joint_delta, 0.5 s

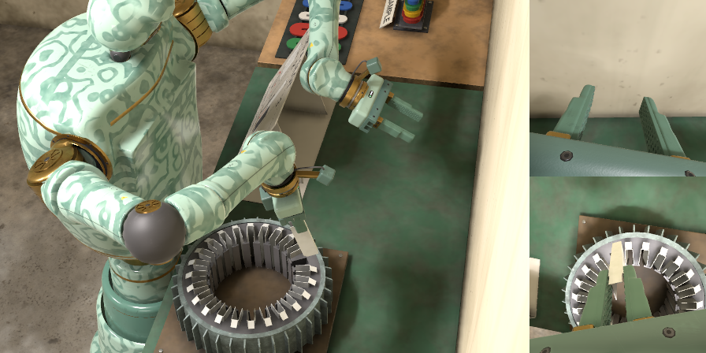R joints 121 29 -110 117 -105 75 -145, 431 -66 239, 18 16 -97, 49 -87 -5, 14. L joints 117 50 -124 127 40 -79 120, 569 225 269, 91 2 -41, -3 -99 -11, 50. Torso joints 342. Base. Camera 824 -1024 1448, -30 63 -72, 93 37 -6

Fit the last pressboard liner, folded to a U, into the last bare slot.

R473478473541440465505498 L508534496511505506479500 B500500500
